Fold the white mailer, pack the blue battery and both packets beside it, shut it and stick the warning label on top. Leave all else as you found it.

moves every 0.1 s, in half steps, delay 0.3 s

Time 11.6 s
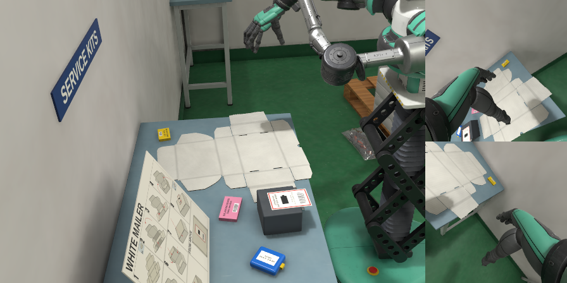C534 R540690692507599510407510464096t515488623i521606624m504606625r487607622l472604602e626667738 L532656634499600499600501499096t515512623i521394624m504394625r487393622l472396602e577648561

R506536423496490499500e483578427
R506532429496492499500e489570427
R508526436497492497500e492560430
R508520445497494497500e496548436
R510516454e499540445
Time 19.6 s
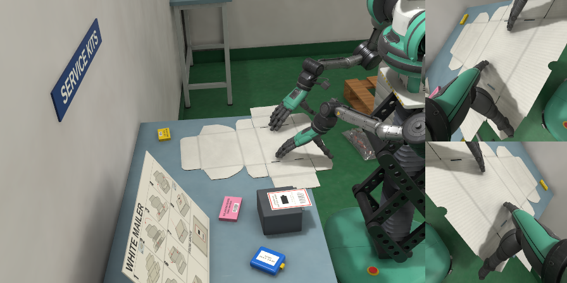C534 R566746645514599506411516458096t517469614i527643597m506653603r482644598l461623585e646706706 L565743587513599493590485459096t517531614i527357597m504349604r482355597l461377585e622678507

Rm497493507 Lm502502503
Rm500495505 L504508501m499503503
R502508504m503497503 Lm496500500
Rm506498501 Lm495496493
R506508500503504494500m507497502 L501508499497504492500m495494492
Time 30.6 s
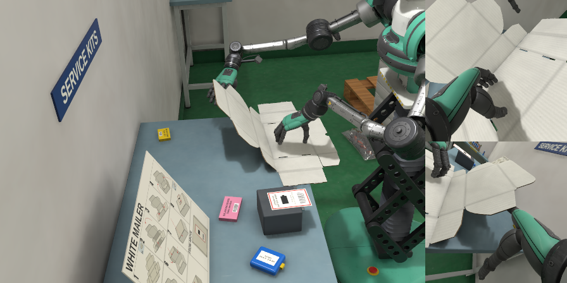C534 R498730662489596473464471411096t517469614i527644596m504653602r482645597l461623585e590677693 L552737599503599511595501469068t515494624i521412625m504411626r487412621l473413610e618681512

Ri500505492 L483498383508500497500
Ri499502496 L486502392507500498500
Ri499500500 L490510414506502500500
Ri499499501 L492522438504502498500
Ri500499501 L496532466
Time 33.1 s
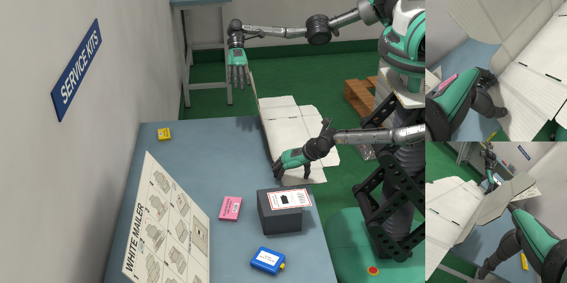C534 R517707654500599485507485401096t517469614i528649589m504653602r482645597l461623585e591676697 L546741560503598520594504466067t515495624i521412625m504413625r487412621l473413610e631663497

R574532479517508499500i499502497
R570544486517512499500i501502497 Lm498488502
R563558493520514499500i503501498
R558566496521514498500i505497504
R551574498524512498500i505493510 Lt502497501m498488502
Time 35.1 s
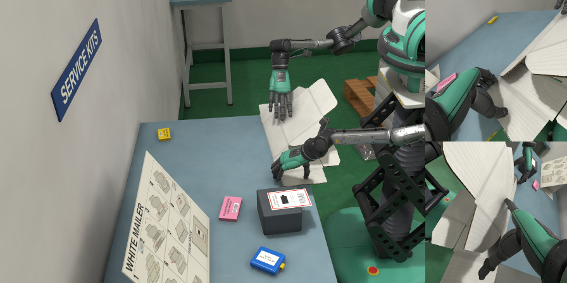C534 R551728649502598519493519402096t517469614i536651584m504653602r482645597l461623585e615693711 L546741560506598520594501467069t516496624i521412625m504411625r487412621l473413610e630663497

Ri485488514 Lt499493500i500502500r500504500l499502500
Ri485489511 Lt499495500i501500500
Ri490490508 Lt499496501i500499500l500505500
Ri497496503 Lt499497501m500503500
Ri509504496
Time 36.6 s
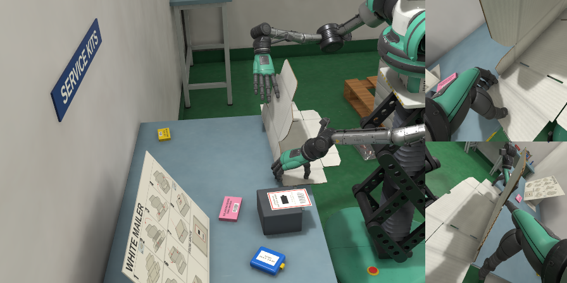C534 R534711648500600499504499400096t517469614i534646593m504653602r482645597l461623585e603687705 L546741560506598520594501467067t516496624i521416625m504411625r487419621l473418609e630663497

R422510537484510499500
R427524547486518501500i501501499
R431530553489522500500
R444538560494528500500
R457542567500534500500
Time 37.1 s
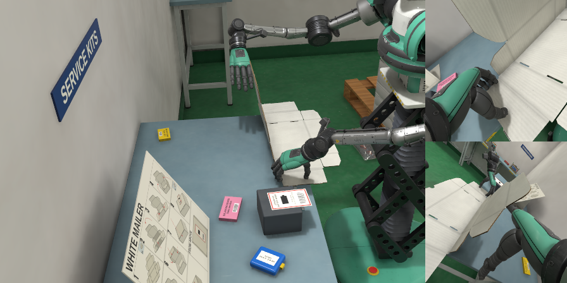C534 R512708655501598482503482402096t517469614i526643597m504653602r482645597l461623585e588672695 L546741560506598520594501467067t516496624i521416625m504412625r487419621l473418609e630663497

R470544576503536500500
R483542586504534501500
R495536596504530501500
R509528602504526498500
R536516588506516497500
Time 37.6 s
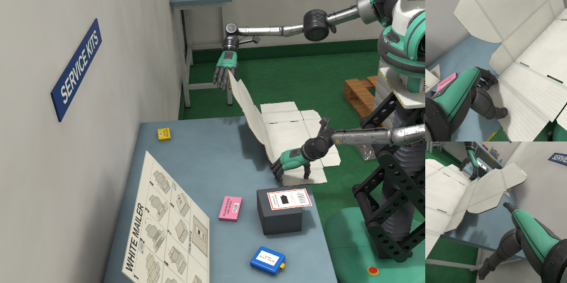C534 R502717672496598480478480405096t517469614i526643597m504653602r482645597l461623585e587669696 L546741560506598520594501467067t516496624i521416625m504412625r487419621l473418609e630663497

R562508568508504497500
R588498546511494497500
R604492532511486497500e593534573 L508528500
R613492523511484497500 L508512500
R611496519510488495500 L507494501501502501500
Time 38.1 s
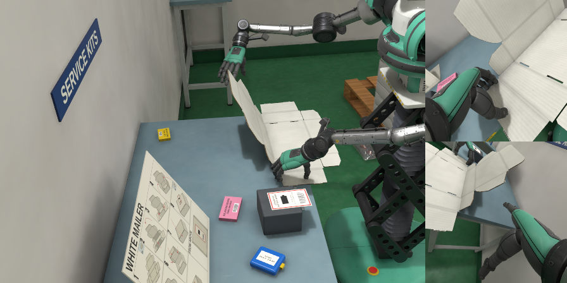C534 R514722696495599487465486407096t517469614i526643597m504653602r482645597l461623585e604679714 L546741560506598520594501467067t516496624i521416625m504412625r487419621l473418609e630663497

R609508509508498494500 L503480511499508504500
R610522496508508494500 L498468526499516507500i500496500m500499500r500491500l500493500
R610536485508518494500 L496468543496528507500t500501500l500491499
R608544478507524495500 L492472555492536509500l500493499
R607550476505526494500 L489478558492540509500
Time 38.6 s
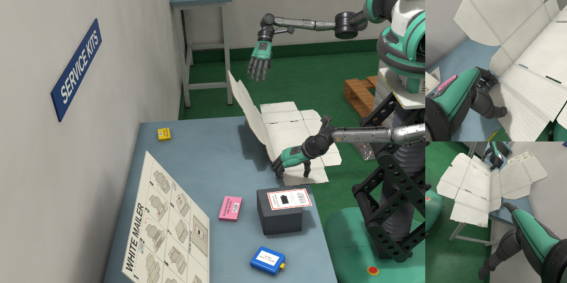C534 R544723700498600497469496405096t517469614i526643597m504653602r482645597l461623585e632683730 L546738562505598519592503461064t515493624i521415625m504414625r487418622l472416610e630662496

R600546478505524494500 L490480561492542509500
R563530485504514496500 L490480561492544509500l500501500
R524512495 L491480560492544509500l501500500e454510526
L491480560489542509500l500499500
L490480561489542509500
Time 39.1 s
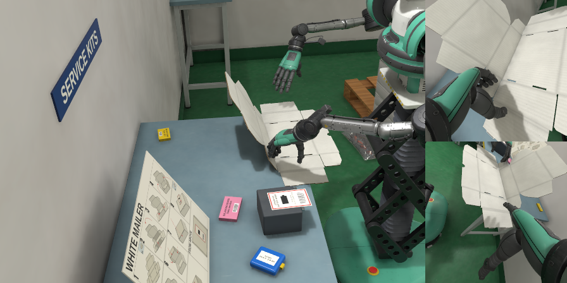C534 R569733695501600503450503413096t517469614i526643597m504653602r482645597l461623585e659680735 L544732577502600510571505430067t515494624i521412625m504412625r487411621l472410609e622666501

L490480561492542509500
L492478561492542509500l500501500
L492478558492542509500
L492480555492538509500
L494488536495524506500
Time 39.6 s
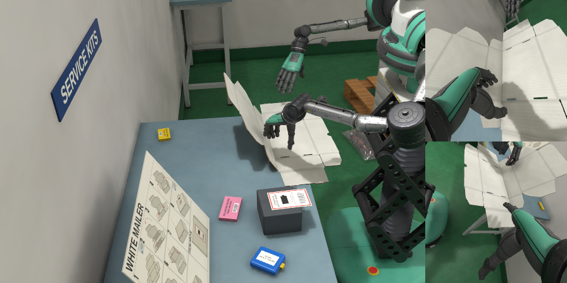C534 R569733695502600503450503413096t517469614i526643597m504653602r482645597l461623585e659680735 L541726593496600501538502408068t515495624i521412625m504412625r487411621l473409609e609669510

hold
L500500500
hold
hold
hold
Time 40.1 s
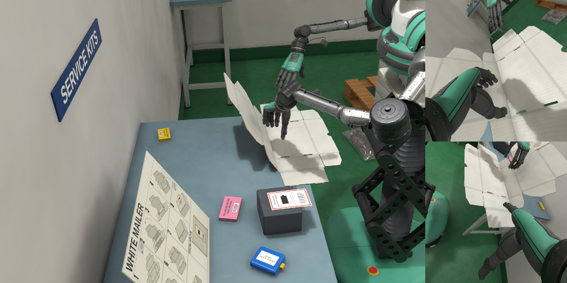C534 R569733695502600503450503413096t517469614i526643597m504653602r482645597l461623585e659680735 L540723601491600498521499402068t515495624i521412625m504412625r487411621l473413610e603670516

R503500500
R504500498
hold
hold
hold
B496500500
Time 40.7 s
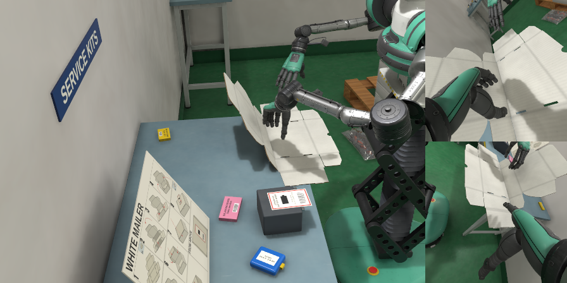C534 R570733695502600503450503413096t517469614i526643597m504653602r482645597l461623585e659680735 L540724601491600498521500402068t515495624i521412625m504412625r487411621l473413610e603670516

B483500500
B467500500
B457500500
B456500500
B465500500
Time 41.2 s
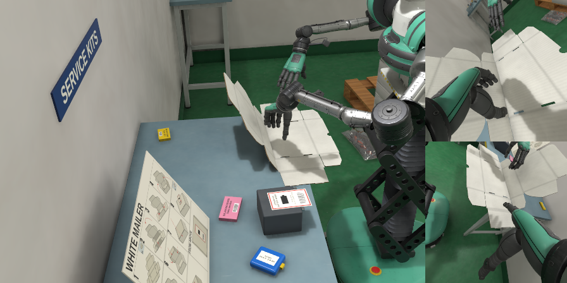C534 R573734695503600503450504413096t517469614i526643597m504653602r482645597l461623585e662680735 L542725601492600498521499402068t515495624i521412625m504412625r487411621l473413610e606670516

R494502500 B481500500
hold
hold
hold
hold
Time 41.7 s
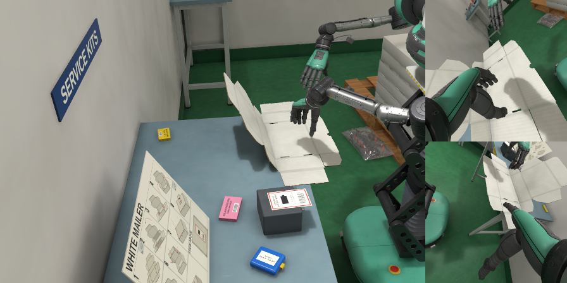C534 R593733695501600503450503413096t517469614i526643597m504653602r482645597l461623585e681680735 L563723601491600498521500402068t515495624i521412625m504412625r487411621l473413610e625670516

hold
hold
hold
hold
hold
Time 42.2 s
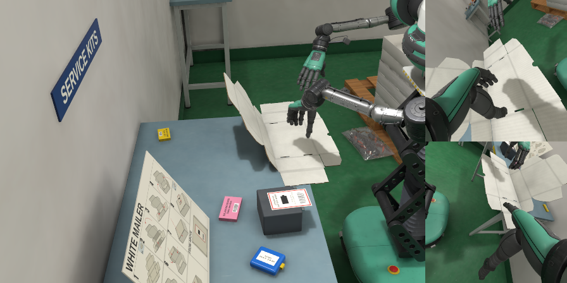C534 R592733695502600503450503413096t517469614i526643597m504653602r482645597l461623585e680680735 L561723601491600498521500402068t515495624i521412625m504412625r487411621l473413610e624670516

R527524495496498502500 L471498519t500498500i500501500m500501500r500501500l499497499
R555548488493498505500 L445500539500502500500i500502500m500502500r500502500l499498499
R563558482489498503500 L442508545
R556556475486500501500 L455522534i500501500
R550556467483500498500 L472540518l499497499
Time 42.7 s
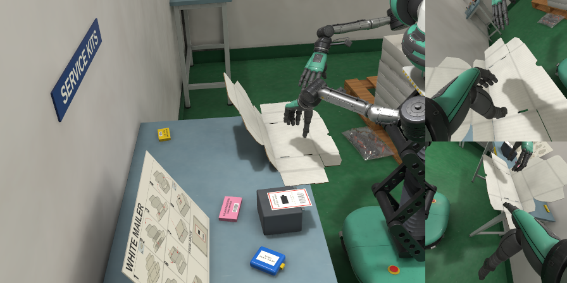C534 R597738693501600500451500413096t517469614i526643597m504653602r482645597l461623585e686681733 L555724604492600498520500402066t515493624i521413625m504413625r487412621l473413610e620671522

R546554456481502494500 L489554506501500501500l499497499
R535550448481504491500 L499560501
R521548443484504491500 L503558500
R502544439487504491500 L501548501l500497499
R488542434490506490500 L500540500
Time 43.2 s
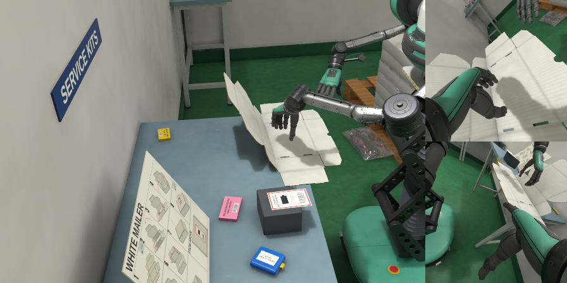C534 R609751684503599486450489414096t517469614i526643597m504653602r482645597l461623585e696685727 L548733609492600498520500402064t515493624i521414625m504414625r487413621l473415610e616674530

R479540429491506492500 L500532500
R478538433493506493500 L501534496
R484524458496504496500
L501534493t501499501i500496501
hold
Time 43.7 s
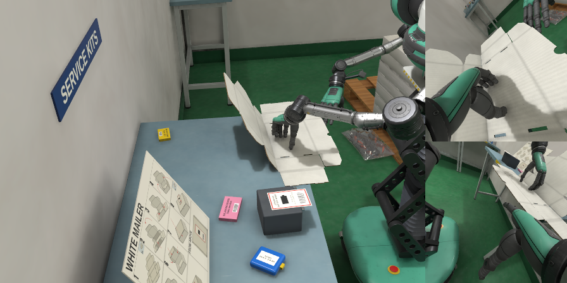C534 R608764664511596475445485418096t517469614i526643597m504653602r482645597l461623585e690696717 L548741610491600500520502402064t514494624i521416625m504414625r487413621l474415610e617679533

Lt501498501
Lt501498501i500494500
hold
R493500499 Lt501498501i500494500
R492500500 Li500494500
Li500493500
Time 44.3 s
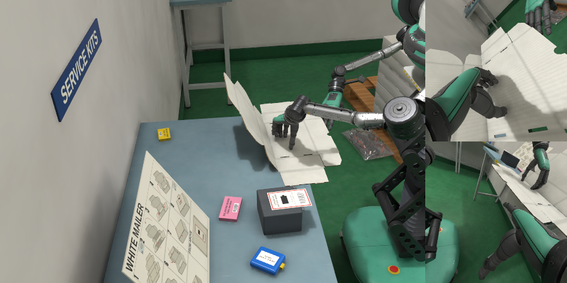C534 R608765663511596474444484419096t517469614i526643597m504653602r482645597l461623585e689697716 L548741610491600499520501402063t515493624i521416625m504414625r487413621l474415610e617679533

hold
Li500492500
hold
R490502488 L501534496t501499500
R477502463 L501530496i500492500
R476496450 L501528496i500491500
R483482454501502499500
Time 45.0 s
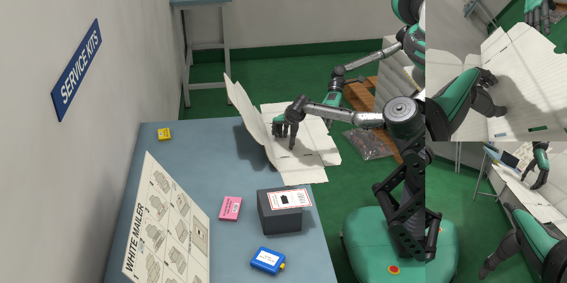C534 R607765663511596474444484419096t517469614i526643597m504653602r482645597l461623585e688698716 L548741610491600499520501402063t515492625i521416625m504414625r487413621l474415610e617679533

R495466468501504499500 Ll499497499
R504450481504506498500 Li499491500
R504438487510510498500r501501499e517492505 Lt501500500i499490500
R499434483514512499500r502503498 Ll499497499
R492434479516514501500r502503497 Ll499497499
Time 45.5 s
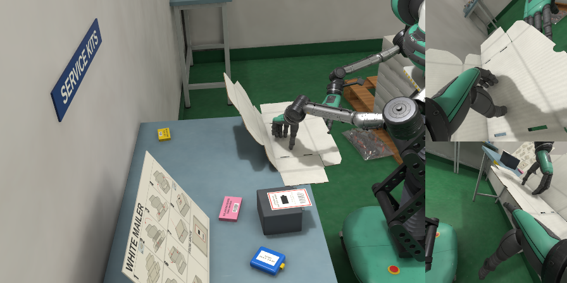C534 R604761653511596475443486419096t517469614i526643597m504653602r482644598l461623585e686700713 L548741610491600499520501402063t515492625i521415625m504414625r487413621l474415610e617679533

R483436474520516502500l501501498
R471440473523518502500r500499501l502503496 Lt502501500i501495499l499495499
R459446473524518501500r499499501l501505494 Li501496499
R452454475527520498500r499499501l500507492 Ll499497499
R448462476525520496500r498500500l498506492 Li502498500l499497499
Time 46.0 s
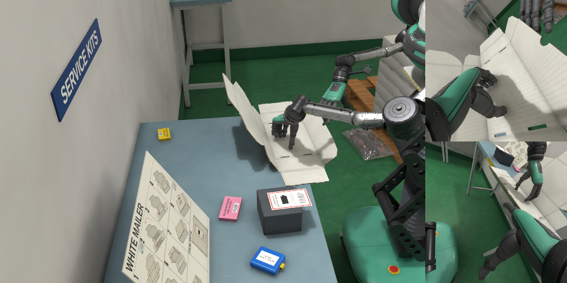C534 R604746648510598486433497425096t517469614i526643597m504653602r484646596l462621587e687700713 L548741610491600499520501402065t515492624i520410626m504414625r487413621l474416611e617679533

R450472475522522494500r497502498l496505493 L504526496t502502501
R455484472518526492500r495504495l494501497 Li502501501l499495499
R459494473514528491500m500501499r493507490l496500499 Li502502501
R465502476508526491500m499502497r493504493l500497504 Li502504501l500498499
R474506484505520494500m497504495r494505492l503497505 Lt502500500i502500500l500501500
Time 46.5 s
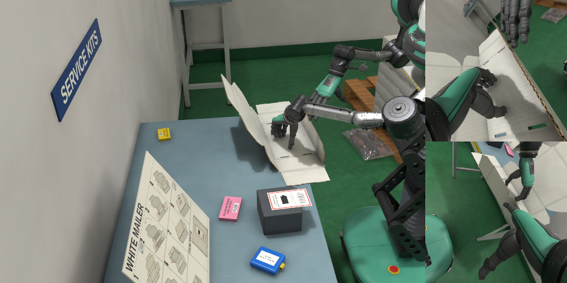C534 R594735642514599506421515440096t517469614i526643597m504653603r484641601l462627581e670708702 L548741610490600499520500402066t515492624i520408625m504414625r487413621l473413610e617679533

Rm495506493r499503496 Lt501494500i501503500m500502500
Rm493507492r504500502l502498502 Lt501488499i500506500m500503500
R494504500m492506492r505497505l501499501 Lt501485499i500509500m500504500
R494504500m493504494r504496505 Lt501489500i501509501m500502500
R499502507500494500500m496502497 Lt502494500i501507501m500499500
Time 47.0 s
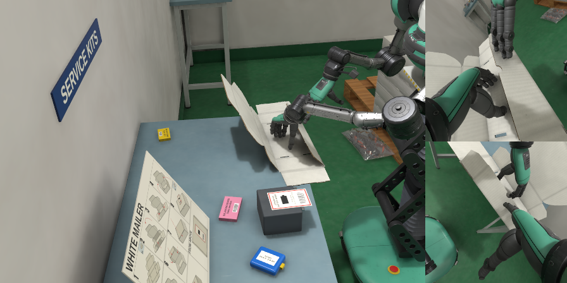C534 R588734637521597511413523457096t517469614i526643597m505654602r477649591l461624584e661710692 L548741610490600498520500402065t514491624i520408625m504415625r487413621l472411609e617678533

R511500521496482504500m500498502e525496526 Lt502497500
R522502529492474509500m505495506 Lt502498500i501505500
R531508529489472509500m510491510 Lt501498500m500499500
R536516526485472508500m511489511 Lt501499500
R539524525480474506500m505496504r500500501 Lt501499501i501503501
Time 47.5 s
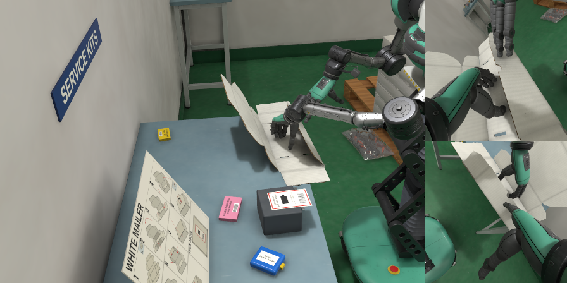C534 R590734640516598510416519449096t517469614i526643597m500656598r482645597l462623585e666709697 L548741610491600499520501402064t514491624i520409625m504416625r487413621l472411609e617679533

R538530530480478504500m497503497r500498503 Lm500499501
R532532536483482501500m494506494
R522522550490486502500m495505495r500500501 Lm500499500
R510506566499490504500r500502498
R501496578506494505500 Lt501497500i501503500
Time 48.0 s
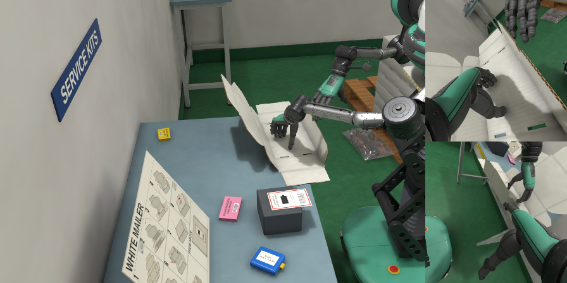C534 R600739647509600497429504430096t517469614i526643597m508650606r482644599l462623585e683702712 L548741610491600499520501402065t514492624i520410625m504415625r487413621l472411609e617679533

R497492582509496505500e523464537 Lt502496500i501504500m500501500
R496490584510498504500e522464532 Lt502495500e500500500
R495490585510498504500e521462530 Lt502496500
R495492567509498503500e515470522 Lt501497501i501503501
R497498533
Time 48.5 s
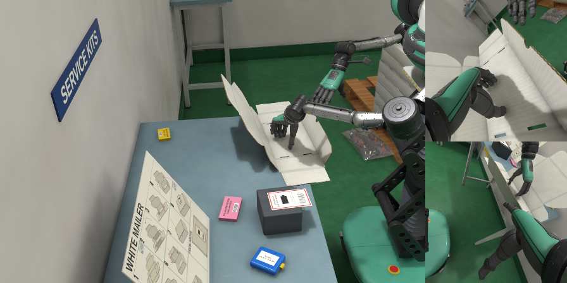C534 R602739666504600498434501425096t517469614i526643597m505653602r482645598l462623585e690692723 L548741610491600499520501402065t514492624i520410625m504414625r487413621l472411609e616678533

Lt501498500m500499500
Lt501499500i501502500
Lt502496500i501504500
Lt502497500i501503500
Lt502498500
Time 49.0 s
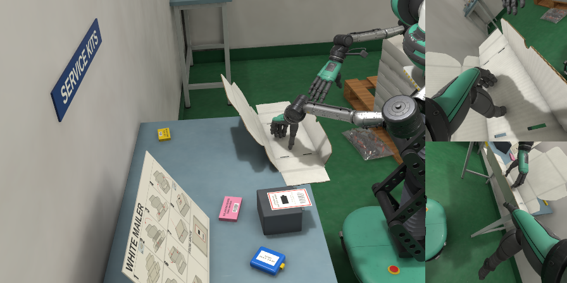C534 R602738677502600503435503424096t517469614i526643597m504653602r482645597l462623585e692688726 L548741610491600499520501402065t514492624i520410625m504415625r487413621l472411609e616678533

R499502499
Lt501499501
R499500499 Li501502501
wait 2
R476520511500492500500 Lt502498500i501503500
R456536521501484499500 Lt502495500i501504500m500501500
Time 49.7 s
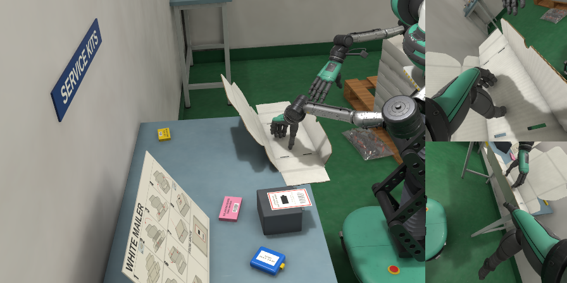C534 R602738677502600503435504424096t517469614i526643597m504653602r482645597l462623585e692688726 L548741610491600499520501402065t514492624i520410625m504414625r487413621l472411609e616678533

R436522525504480496500 Lt502495500i501505500
R424494523506476497500 Lt502496500
R420476516507474495500 Lt502497501i501504501
R420472507510472495500e396508494 Li501503501
R422470499513468495500r498500499e395508481 Lt501498500m500499500
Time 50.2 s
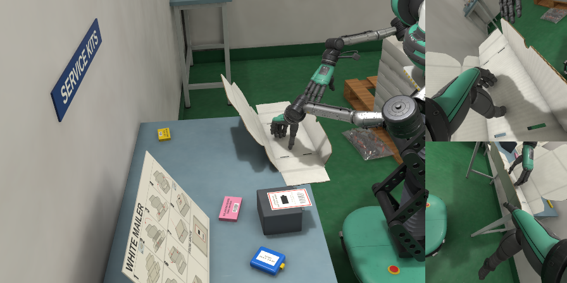C534 R593742681503600505444506417096t517469614i526643597m504653602r482645598l462623585e677689728 L548741610491600499520501402065t514492624i520410625m504415625r487413621l472411609e616678533

R426472489513466495500r497502497
R431474477514466497500r496503495 Lt502497500
R437480468514468497500m499501499r497503495
R439488457514468497500m498502498r501500500 Lt501498501
R443498447515470498500m498504496r502499503
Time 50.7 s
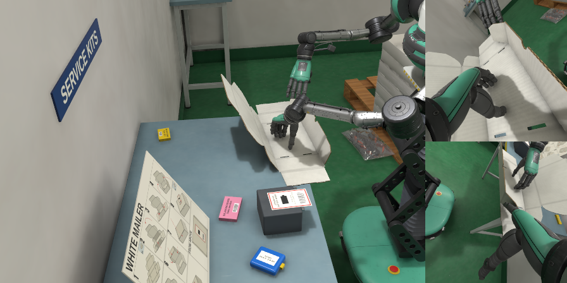C534 R573735682505598517471517406096t517469614i526643597m505652603r482645597l462623585e650690723 L548741610490600499520501402065t514492624i520410625m504414625r487413621l472411609e616678533

R455508437514474499500m498504495r502498503 Lt501499500i501502500
R472514430513478501500m499504495r501498502 Lt502498500i501503500
R495520438510482501500i501501497m501500500 Lt502495500i501504500m500501500
R512522451506486500500i502503495 Lt501496500
R513514474i502503495m501499501 Lt501497501i501503501
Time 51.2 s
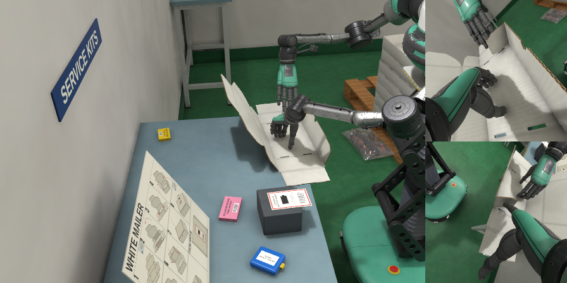C534 R560734669501595531498531405096t517469614i526643598m503655600r482645597l462623585e630689710 L548741610491600499520501402065t514492624i520410625m504414625r487413621l472411609e616678533

R504506490i502503496 Lt501498501
Ri501501499m500500499 Lt501499501m500499500
R497502500500500500500i500497505
R497498506i500495507m500503496 Lt501497500i501503500
R491482530497508500500i499495507m500504495 Lt502494500i501505500m500501500
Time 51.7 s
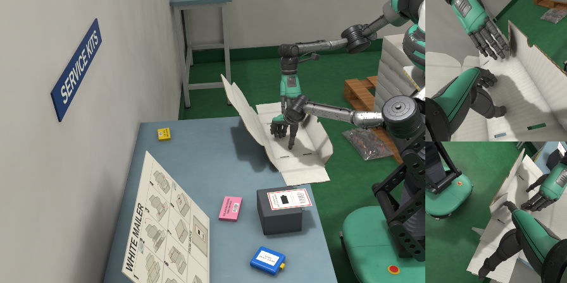C534 R562737661498594534506534406096t517469614i527645593m504653603r482645597l462623585e629690707 L548741610491600499520501402064t514492624i520410625m504415625r487413621l472411609e616678533

R487466559493516499500i499495506 Lt502492500m500502500
R490466578490520499500i499498503m500502497 Lt502494500m500501500
R495478585489522500500i500501498 Lt501496500i501505500
R479494584489522500500i500504496 Lt501497500i501504500m500499500
R458504581490524502500i501504495m500503496 Lt501498500
